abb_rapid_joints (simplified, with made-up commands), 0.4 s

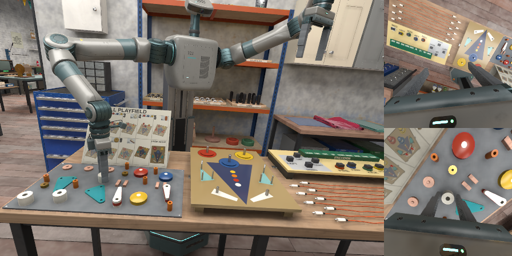R joints 68 83 -106 107 -106 55 -65, 398 -555 23, 0 0 -100, 100 8 0, 50. L joints 120 35 -98 83 -66 103 -131, 632 229 533, 0 0 -100, 0 -100 0, 128. Torso joints 834. Base. Camera 1130 -598 452, -82 48 -30, 48 87 7
T_ROB_R: MoveAbsJ [68.0,83.0,-106.0,107.1,-105.8,55.1,-65.2], v10, fine, tool0;
T_ROB_R: g_MoveTo 50.0;
T_ROB_L: MoveAbsJ [120.3,34.8,-97.6,83.1,-66.5,102.7,-130.7], v10, fine, tool0;
T_ROB_L: g_MoveTo 128.0;
Set_torso [833.9];
Set_base [0.0,0.0,0.0];

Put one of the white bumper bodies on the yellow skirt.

T_ROB_R: MoveAbsJ [67.9,82.8,-106.0,107.3,-106.6,55.2,-64.4], v10, fine, tool0;
T_ROB_R: g_MoveTo 10.0;
Set_base [-0.1,-0.1,0.0];
